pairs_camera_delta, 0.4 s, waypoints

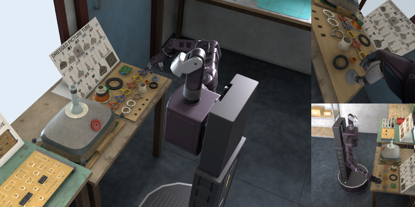R -1 -178 2048, -4 72 69, -100 1 -6, 29, tips 13 19 104, 20 60 106, 5 61 106, -8 34 56, -18 33 50. Base. Camera 2067, 3 -72 -70

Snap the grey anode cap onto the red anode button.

position x=+0 y=+25 z=+28 rotation rx=+0.4 ry=+0.0 rz=-0.4 grip=-1 thumb thumb_x=+0 thumb_y=+0 thumb_z=+0 index index_x=+0 index_y=+0 index_z=+0 middle middle_x=+0 middle_y=+0 middle_z=+0 ring ring_x=+0 ring_y=+0 ring_z=+0 little little_x=+0 little_y=+0 little_z=+0 | base forward=+0 left=+0 turn_left=+0.0
